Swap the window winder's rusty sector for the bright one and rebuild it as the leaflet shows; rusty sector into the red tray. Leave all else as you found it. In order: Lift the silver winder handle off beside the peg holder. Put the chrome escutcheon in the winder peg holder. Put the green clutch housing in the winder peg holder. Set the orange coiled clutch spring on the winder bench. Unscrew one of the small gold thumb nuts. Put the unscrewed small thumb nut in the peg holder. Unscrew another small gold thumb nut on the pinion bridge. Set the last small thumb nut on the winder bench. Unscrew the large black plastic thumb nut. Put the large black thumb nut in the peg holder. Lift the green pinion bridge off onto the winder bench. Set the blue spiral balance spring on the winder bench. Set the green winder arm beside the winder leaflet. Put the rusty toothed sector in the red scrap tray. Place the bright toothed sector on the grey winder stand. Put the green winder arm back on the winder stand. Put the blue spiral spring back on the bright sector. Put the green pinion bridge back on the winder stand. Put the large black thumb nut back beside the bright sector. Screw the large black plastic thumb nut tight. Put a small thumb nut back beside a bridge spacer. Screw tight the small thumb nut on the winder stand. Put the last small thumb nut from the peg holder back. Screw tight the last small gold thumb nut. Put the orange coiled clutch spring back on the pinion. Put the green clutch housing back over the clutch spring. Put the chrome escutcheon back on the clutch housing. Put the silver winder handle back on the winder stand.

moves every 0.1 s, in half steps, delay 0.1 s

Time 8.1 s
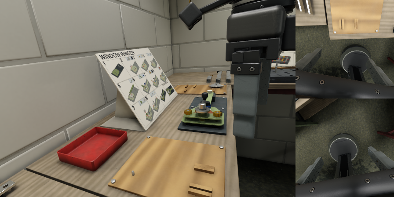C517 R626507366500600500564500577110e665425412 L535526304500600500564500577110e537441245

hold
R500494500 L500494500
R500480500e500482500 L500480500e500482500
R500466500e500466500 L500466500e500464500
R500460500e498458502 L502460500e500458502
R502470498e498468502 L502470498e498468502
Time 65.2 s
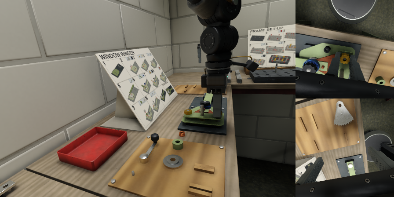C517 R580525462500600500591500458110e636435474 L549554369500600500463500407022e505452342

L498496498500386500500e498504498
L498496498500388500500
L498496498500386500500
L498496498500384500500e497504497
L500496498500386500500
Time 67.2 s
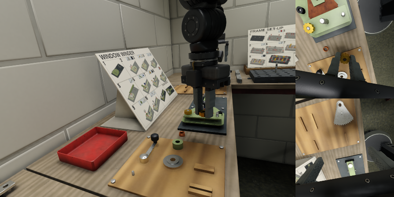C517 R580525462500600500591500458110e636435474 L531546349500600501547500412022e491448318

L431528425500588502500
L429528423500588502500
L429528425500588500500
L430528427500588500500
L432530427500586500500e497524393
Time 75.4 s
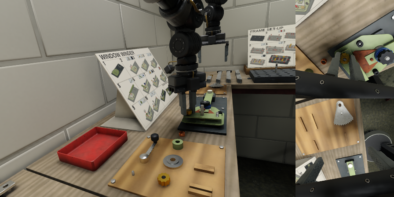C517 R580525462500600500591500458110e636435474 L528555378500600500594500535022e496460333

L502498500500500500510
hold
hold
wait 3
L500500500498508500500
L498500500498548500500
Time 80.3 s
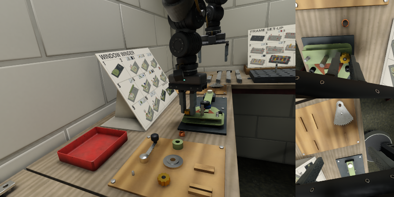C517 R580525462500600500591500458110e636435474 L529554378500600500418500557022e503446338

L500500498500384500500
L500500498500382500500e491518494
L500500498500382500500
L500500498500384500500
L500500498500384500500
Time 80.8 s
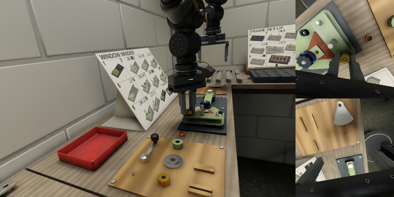C517 R580525462500600500591500458110e636435474 L528554379500600500409500458022e499451336

L502500498500384500500e495516497
L502500498500384500500
L502500498500384500500
L502500498500384500500
L502500498500384500500e498516500
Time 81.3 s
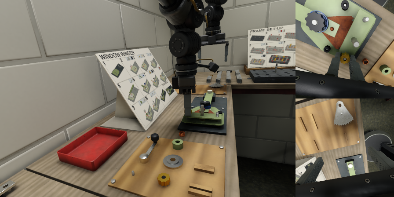C517 R580525462500600500591500458110e636435474 L528554378500600500490500401022e497457334

L502500500500384500500
L502500500500384500500
L502500500500384500500e505498505
L502500500500386500500
L502500500500386500500e500502500
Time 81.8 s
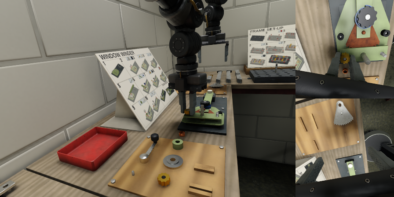C517 R580525462500600500591500458110e636435474 L528554378500600500580500440022e496460333

L502500500500382500500e505496505
L502500500500384500500e505490505
L502500502500408500500
L502500502500452500500
hold
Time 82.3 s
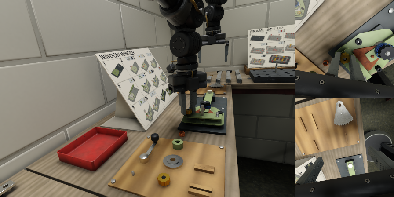C517 R580525462500600500591500458110e636435474 L528554378500600500596500527022e497459334

hold
hold
L502500502500502500510
hold
hold
hold
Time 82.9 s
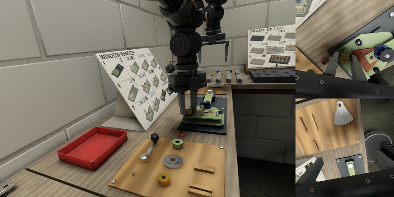C517 R580525462500600500591500458110e636435474 L529554378500600500596500529032e497459334

L498498498500526500500
L498498498500570500500
L500500498500602500500e507482506
L500500500500616500500
L500500500500618500500
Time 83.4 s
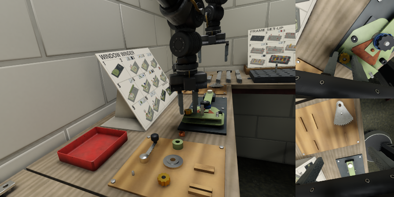C517 R580525462500600500591500458110e636435474 L529554378500600500599500488032e497458334

L500500500500618500500e509478506
L500500500500618500500
L500500500500618500500
L500498500500618500500
L500500500500618500500e511476507
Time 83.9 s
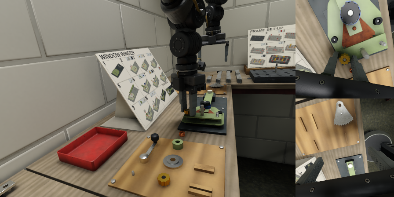C517 R580525462500600500591500458110e636435474 L529554378500600500539500408032e499453335

L500500500500618500500
L500498500500618500500
L500498498500616500500
L500500498500616500500e511478507
L500500500500618500500
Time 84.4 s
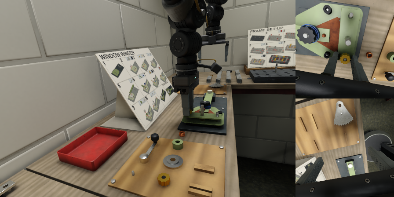C517 R580525462500600500591500458110e636435474 L529554378500600500440500420032e502448337

L500500500500618500500
L500500500500618500500e513478507
L500500500500616500500e505492503
L500498500500616500500
L500500500500616500500
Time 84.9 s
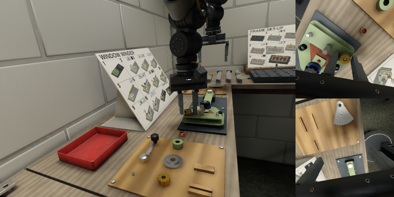C517 R580525462500600500591500458110e636435474 L529554378500600500401500512032e505443339

L498500500500618500500e497504497
L502500500498618498500
L500500498498618498500e497502497
L498500500500618500500e498502500
L500500500500592500500
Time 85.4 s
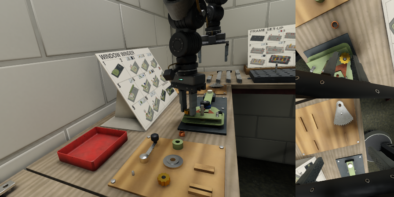C517 R580525462500600500591500458110e636435474 L529554378500600500461500592032e505443339

L500500500500548500500
hold
hold
hold
L500500500500500500468
hold
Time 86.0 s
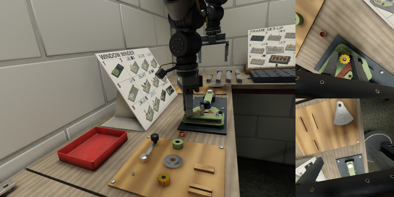C517 R580525462500600500591500458110e636435474 L529554378500600500502500600032e505443339

hold
hold
L500500500500474500500
L500498500500430500500
L500498500500396500500
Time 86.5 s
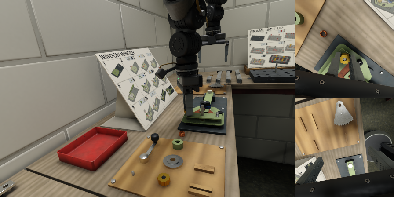C517 R580525462500600500591500458110e636435474 L528554378500600500496500600022e504443339

L500498500500384500500
L500498500500382502500
L500498500500382502500e493516496
L500498500500382502500
L500498500500382502500
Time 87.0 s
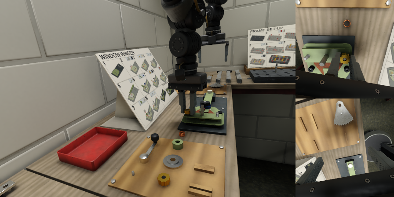C517 R580525462500600500591500458110e636435474 L528554378500600500415500552022e501449337

L500498500500382502500
L502498500500382502500e493518496
L502498500502384500500
L502498500500382502500e495512497
L502498500500382502500
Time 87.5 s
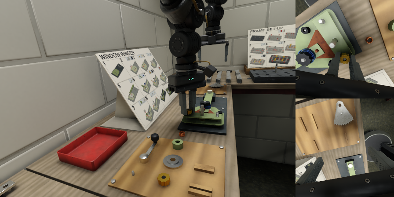C517 R580525462500600500591500458110e636435474 L528554378500600500412500452022e498454335

L502498500500380502500
L502498500500382500500
L502498500500382500500e493516494
L502498500500382500500
L502498500500382500500e503496503
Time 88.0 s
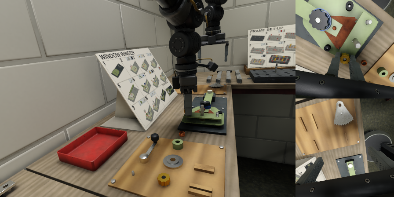C517 R580525462500600500591500458110e636435474 L528554378500600500498500400022e497459334

L502498500500384500500e503490503
L502498500500382502500
L502500500500382502500e498508500
L502500500500382500500e503492503
L502498500500382500500
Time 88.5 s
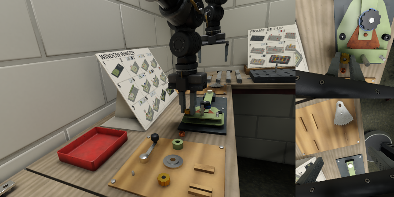C517 R580525462500600500591500458110e636435474 L528554378500600500586500448022e497460334

L502498500500382500500
L502500500500408500500
L502500500500450500500e502504502
hold
hold
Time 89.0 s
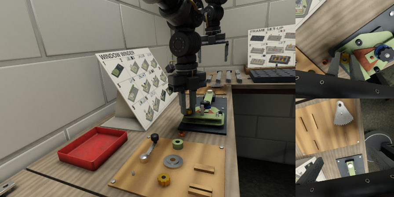C517 R580525462500600500591500458110e636435474 L528554378500600500596500529022e496461333

hold
L502500500500500500510
hold
hold
hold
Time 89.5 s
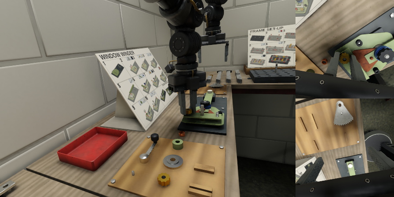C517 R580525462500600500591500458110e636435474 L529554378500600500595500530032e496460333

L500500500500510500500
L498500498500550500500
L498498498500594500500
L500498500500618500500e507480506
L502500500500622500500
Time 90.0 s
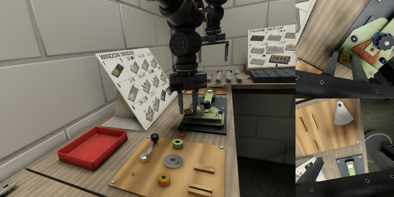C517 R580525462500600500591500458110e636435474 L529554378500600500599500486032e497459334

L500500500500622500500
L500500500500624500500e505480503
L500500500500624500500
L500498500500624500500e512474509
L500500498500622500500
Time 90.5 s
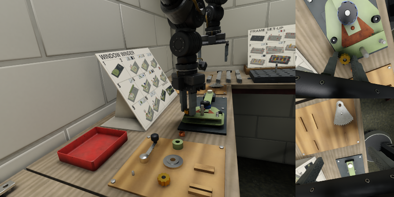C517 R580525462500600500591500458110e636435474 L529554378500600500533500406032e499454335

L500498500500624498500
L500500500500622498500e511478507
L498500500500624500500
L500500498500624500500
L500498500500624500500
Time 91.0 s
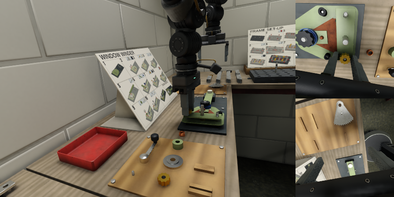C517 R580525462500600500591500458110e636435474 L529554378500600500431500428032e501448337

L500498500500622500500e513478507
L500500500500624500500
L500500500500624500500
L500500500500624500500
L500500500500622498500e502496500
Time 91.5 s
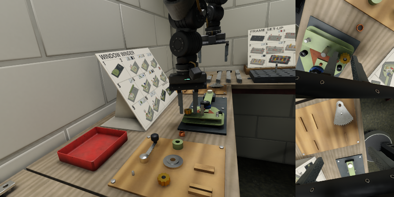C517 R580525462500600500591500458110e636435474 L529554378500600500404500529032e504444339

L500500498500616498500
L500500498500574500500
L500498500500530500500
hold
L500500500
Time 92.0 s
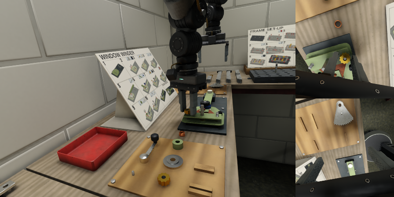C517 R580525462500600500591500458110e636435474 L529554378500600500442500582032e505442339

hold
L498500498500500500468
hold
L500500500
hold
L502500500500474500500
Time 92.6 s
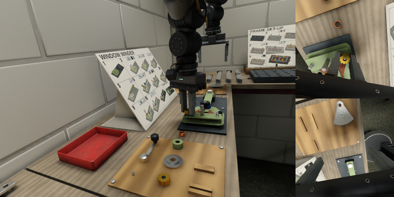C517 R580525462500600500591500458110e636435474 L528554378500600500442500582023e505442339

L502500500500426500500
L502500500500390500500
L500500500500378500500
L500500500500376502500e491518496
L500498500500376502500
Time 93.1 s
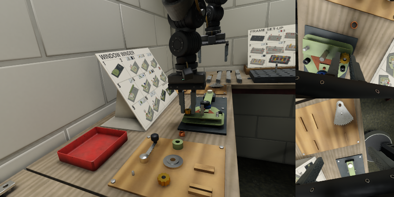C517 R580525462500600500591500458110e636435474 L528554378500600500404500529022e502446337

L500498500500376500500
L500498500500378500500e491518494
L500498500500378500500
L500498500500376500500
L500498500500376500500
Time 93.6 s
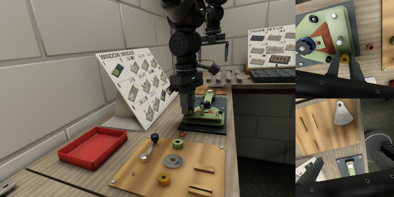C517 R580525462500600500591500458110e636435474 L528554378500600500430500428022e500451336

L500498500500376500500e495516497
L500498500500376502500
L500498500500378502500
L500498500500378500500
L500498500500378500500e493516494
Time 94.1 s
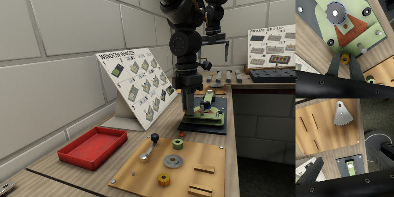C517 R580525462500600500591500458110e636435474 L528554378500600500533500406022e498456334

L500498500500376500500
L502498500500376500500e500498500
L502496500500376500500e503490503
L502496500500378500500
L500498498500402500500
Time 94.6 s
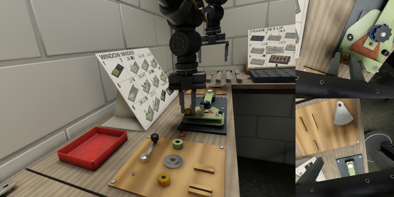C517 R580525462500600500591500458110e636435474 L528553378500600500599500486022e497458334

L500500498500448500500
hold
hold
hold
hold
L500480500
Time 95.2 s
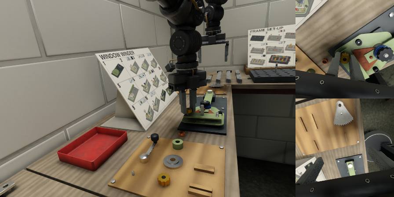C517 R580525462500600500591500458110e636435474 L529553378500600500595500530022e496460333

L498460500500508500500e501466494
L493452496500534500500e501452488
L487462493500564500500
L483484492500586500500
L479502491500596500500
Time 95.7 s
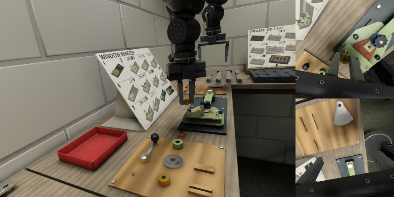C517 R580525462500600500591500458110e636435474 L527545377500600500600500499022e496452331

L479514491498598500500e497494493
L479516491500598500500e496492491
L481514492500598500500e496494491
L480512489500598500500e494494488
L480514489500598500500e496494491
